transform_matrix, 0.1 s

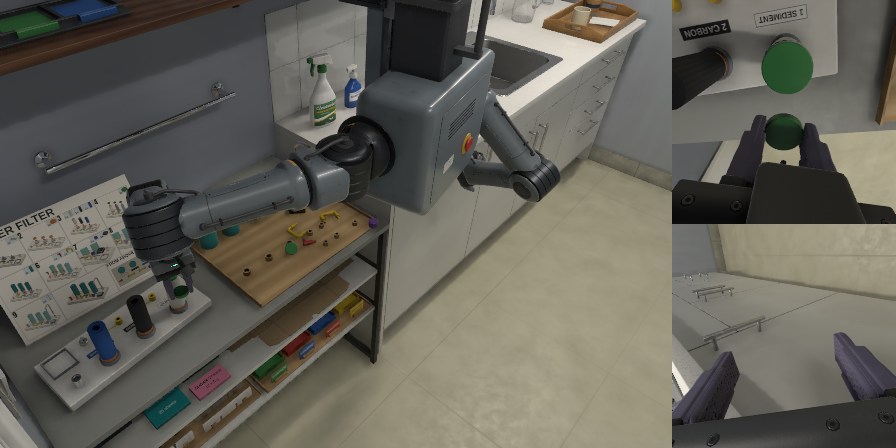R 18 -593 66, -4 -71 -70, -2 70 -71, 94. L 418 400 153, 0 -1 -100, -44 -90 1, 36. Base. Camera -387 925 1118, 41 -64 -65, -84 -54 0
right matrix: -0.999 -0.017 -0.042 0.018 0.018 0.700 -0.714 -0.593 0.042 -0.714 -0.699 0.066; gripper: 0.094
left matrix: 0.898 -0.440 -0.003 0.418 -0.440 -0.898 -0.008 0.400 0.001 0.008 -1.000 0.153; gripper: 0.036
base: 0.000 0.000 0.000

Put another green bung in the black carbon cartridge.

right matrix: -0.999 -0.017 -0.042 0.018 0.019 0.700 -0.714 -0.593 0.041 -0.714 -0.699 0.066
left matrix: 0.898 -0.440 -0.003 0.448 -0.440 -0.898 -0.004 0.439 -0.001 0.004 -1.000 0.172; gripper: 0.000
